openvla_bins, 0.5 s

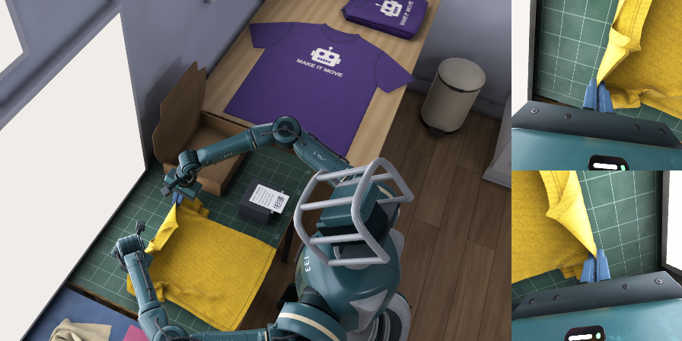R -257 103 1798, -29 61 73, -87 -50 6, 3. L -363 280 1648, -15 36 92, 90 44 -3, 3. Base. Camera 1579, 6 -61 -79

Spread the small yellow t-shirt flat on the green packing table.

112 136 148 128 128 128 0 113 135 150 128 128 128 13 128 128 128
